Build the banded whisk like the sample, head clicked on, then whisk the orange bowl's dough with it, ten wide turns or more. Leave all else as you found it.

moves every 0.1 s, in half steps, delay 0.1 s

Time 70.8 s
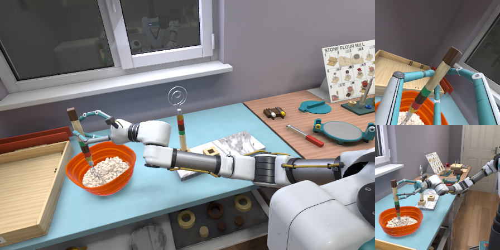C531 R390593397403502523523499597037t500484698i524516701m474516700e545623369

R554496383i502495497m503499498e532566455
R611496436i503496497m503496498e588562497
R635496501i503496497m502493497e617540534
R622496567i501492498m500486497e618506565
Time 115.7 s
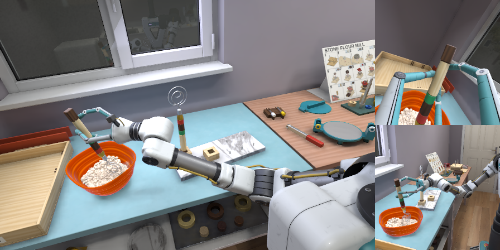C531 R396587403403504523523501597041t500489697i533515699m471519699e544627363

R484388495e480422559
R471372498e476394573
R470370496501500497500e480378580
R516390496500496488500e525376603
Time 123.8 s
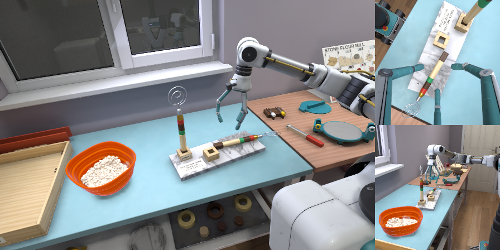C531 R532619443483598494472501596077t500456699i539522699m461523699e620575402

hold
hold
hold
hold
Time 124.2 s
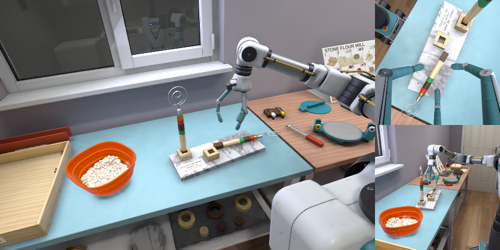C531 R532619443483598494472501596077t500456699i539522699m461523699e620575402

done
